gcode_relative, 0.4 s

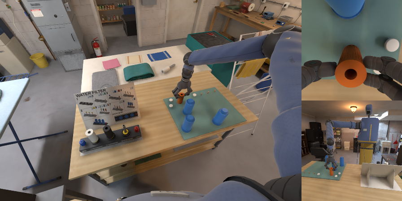R 843 -398 88, 1 0 -100, -8 100 0, 39, tips 0 -34 159, 15 26 160, -15 28 159. Head -9 48. Camera 137 -21 880, 66 -10 -75, -16 -99 0

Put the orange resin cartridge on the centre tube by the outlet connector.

G91 G1 X-1.2 Y3.7 Z28.3 A0.0 B0.0 C0.0 S23.0
M100 (thumb) 0.0 2.2 -0.7
M100 (index) 0.0 -3.1 0.0
M100 (middle) 0.0 -3.1 0.1
